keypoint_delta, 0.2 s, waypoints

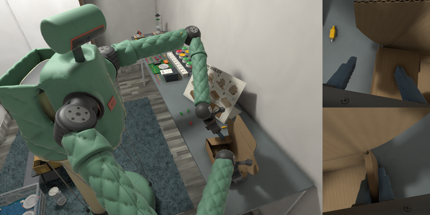R 348 960 546, 49 87 7, 15 0 -99, 9. L 294 884 784, 54 84 2, 10 -4 -99, 70. Base. Camera 989, -4 65 76, 100 5 0

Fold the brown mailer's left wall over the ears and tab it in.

R498502501505497492502497509 L510521483507500513502492512
